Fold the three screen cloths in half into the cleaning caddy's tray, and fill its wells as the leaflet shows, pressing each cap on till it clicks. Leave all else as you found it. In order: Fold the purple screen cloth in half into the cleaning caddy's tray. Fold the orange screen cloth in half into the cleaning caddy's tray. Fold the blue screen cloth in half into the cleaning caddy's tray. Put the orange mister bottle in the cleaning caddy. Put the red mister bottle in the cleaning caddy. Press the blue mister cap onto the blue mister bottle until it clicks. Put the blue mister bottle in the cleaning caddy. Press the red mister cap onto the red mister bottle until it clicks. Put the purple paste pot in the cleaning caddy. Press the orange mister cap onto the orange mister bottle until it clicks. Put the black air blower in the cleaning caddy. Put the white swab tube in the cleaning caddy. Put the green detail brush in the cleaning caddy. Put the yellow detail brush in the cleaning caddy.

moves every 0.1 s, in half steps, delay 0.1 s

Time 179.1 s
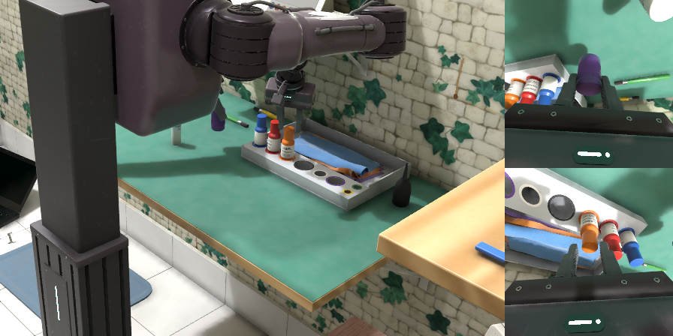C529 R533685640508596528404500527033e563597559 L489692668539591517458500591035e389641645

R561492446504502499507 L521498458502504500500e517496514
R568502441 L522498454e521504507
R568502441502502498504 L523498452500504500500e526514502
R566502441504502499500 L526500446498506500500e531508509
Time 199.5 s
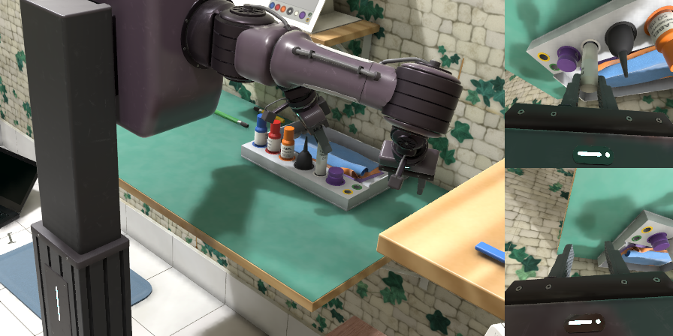C529 R591687575518586547406500535047e562595475 L553689621545588512475500597024e456630652

L496508501
hold
hold
hold
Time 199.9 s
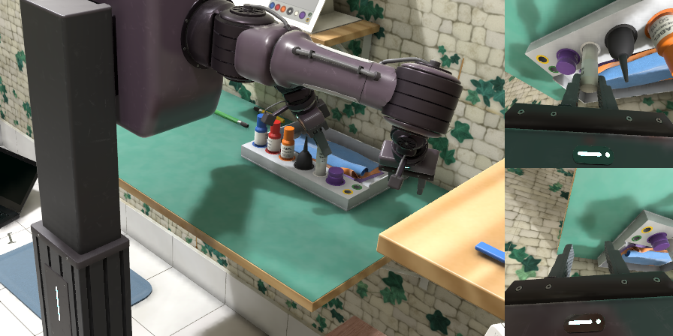C529 R591687575518586547406500535047e562595475 L553691622545588512475500597024e455631652

L498506500
L498512500
L496514499e502498500
L496512499
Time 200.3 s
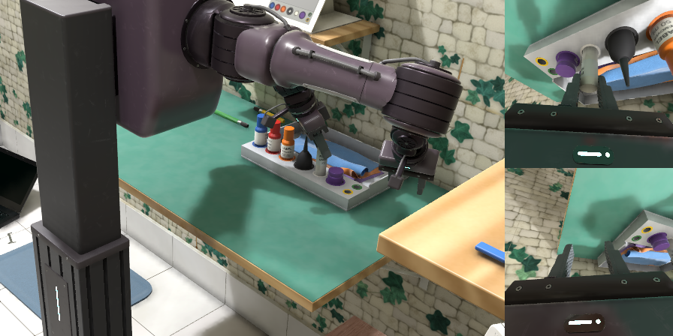C529 R591687575518586547406500535047e562595475 L553693621545588512475500597024e455631652

L498512502
L496512499
L496508499
L498506500
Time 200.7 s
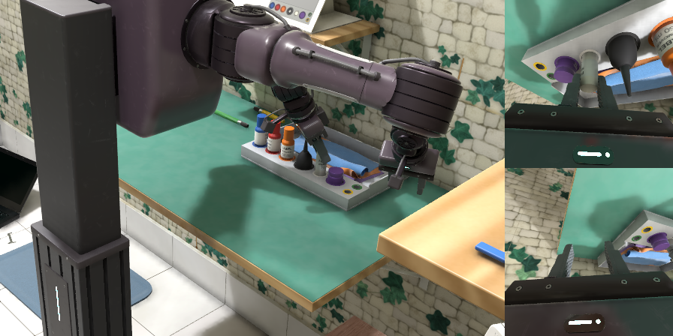C529 R591687575518586547406500535047e562595475 L552696621545588512475500597024e455631652

L498502502
hold
hold
L498500500500500500510
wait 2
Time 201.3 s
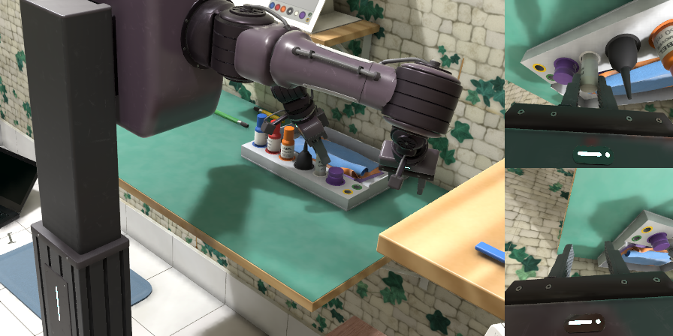C529 R591687575518586547406500535047e562595475 L553696622545588512475500597024e454631652

hold
L496498499
hold
hold
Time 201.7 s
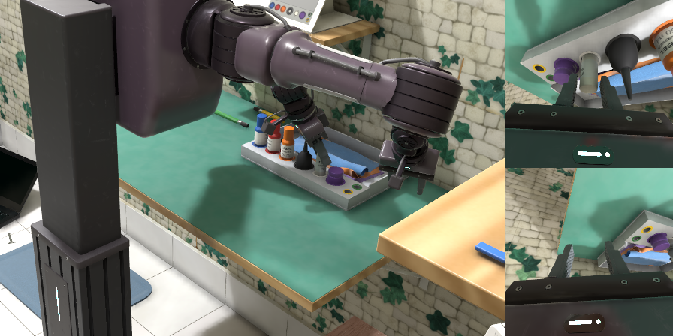C529 R591687575518586547406500535047e562595475 L553697621545588512475500597034e454631652

hold
L494482499
L488466497
L471458494500500498500
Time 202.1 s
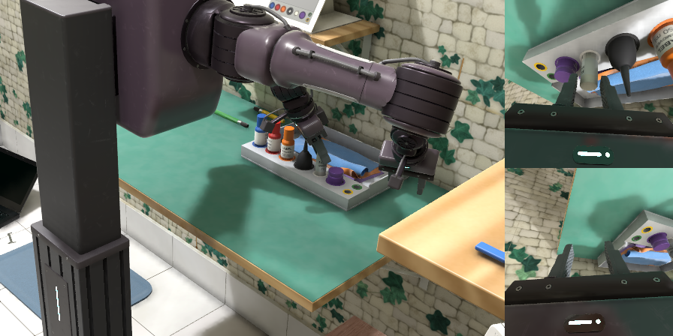C529 R591687575518586547406500535047e562595475 L552695621545588512475500597034e454631652

L449460489503500497500
L432474485504500493500
L417490486504500493500e435504525
L409502497505502495500e429498525
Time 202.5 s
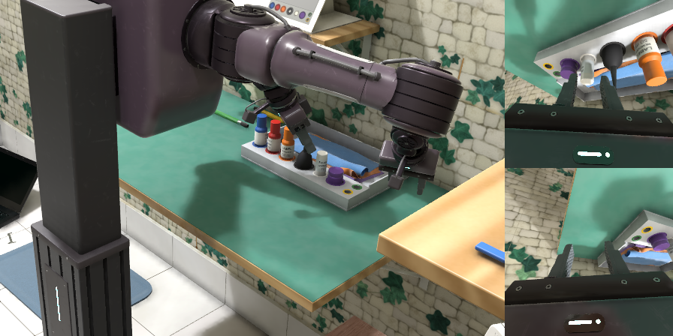C529 R591687575518586547406500535047e562595475 L540687619549586513475499597034e448632656

L412506511508502500500
L416510529513504507500
L420510546516506512497
L425512555519506516500
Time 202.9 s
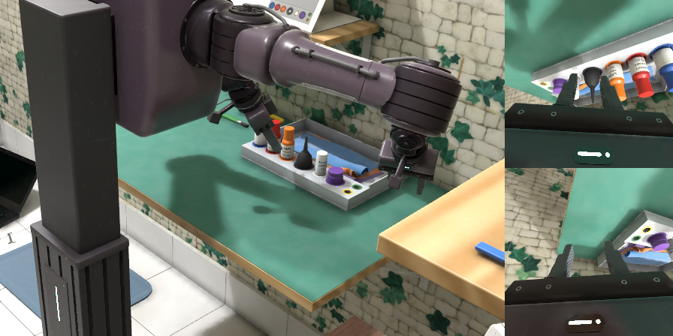C529 R591687575518586547406500535047e562595475 L521689623548586519477492597034e432631661

L426514560521506517500e462476516
L427514562521506517500
L427514564519506516500
L432514567519506516500
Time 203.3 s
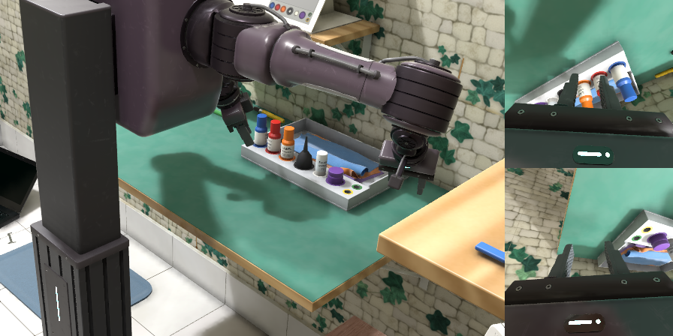C529 R591687575518586547406500535047e562595475 L506692637539587530484474595031e422626664

L438514570519504516497
L447516576517504516500
L452518580517506516500e458472505
L457518583517506514500e462470504
